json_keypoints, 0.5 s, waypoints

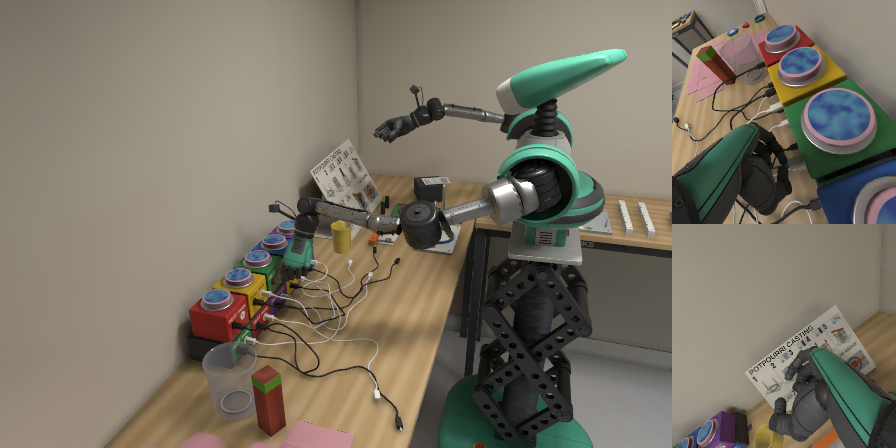R 547 -243 363, 51 72 -47, 76 -63 -16, 16, tips 17 25 107, 17 69 108, 7 44 74, -10 40 66, -21 39 60. L 653 332 108, 25 -23 -94, 8 -96 26, 0, tips 15 -38 107, 19 -54 110, 6 -45 63, -10 -43 56, -22 -42 51. Base. Camera 50 1494 895, 33 -84 -43, -94 -34 -4
{"right": {"points": [486.6, -329.7, 419.4, 533.8, -231.4, 366.1, 561.0, -254.2, 360.3], "thumb": [17.4, 25.3, 106.6], "index": [17.2, 68.5, 107.8], "middle": [6.6, 44.0, 74.3], "ring": [-9.9, 40.2, 66.1], "little": [-21.4, 39.3, 59.9]}, "left": {"points": [622.3, 360.3, 220.5, 653.4, 322.5, 110.5, 651.9, 341.8, 105.3], "thumb": [14.7, -38.0, 106.7], "index": [19.1, -53.5, 109.7], "middle": [6.5, -44.7, 62.7], "ring": [-9.9, -43.0, 55.7], "little": [-21.9, -41.9, 50.6]}, "base": [0.0, 0.0, 0.000]}

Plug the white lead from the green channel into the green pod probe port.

{"right": {"points": [490.9, -329.4, 417.5, 537.9, -231.2, 364.0, 565.2, -254.1, 358.1], "thumb": [17.4, 25.1, 106.6], "middle": [6.6, 44.0, 74.4], "ring": [-9.9, 40.2, 66.2], "little": [-21.2, 38.7, 59.0]}, "left": {"points": [616.3, 361.8, 218.0, 647.8, 323.8, 108.2, 646.3, 343.1, 102.9], "thumb": [16.0, -42.0, 104.8], "index": [20.2, -49.4, 107.8], "middle": [6.4, -44.5, 62.9], "ring": [-10.3, -42.6, 55.8], "little": [-20.9, -40.2, 52.1]}, "base": [1.0, 0.0, -0.002]}
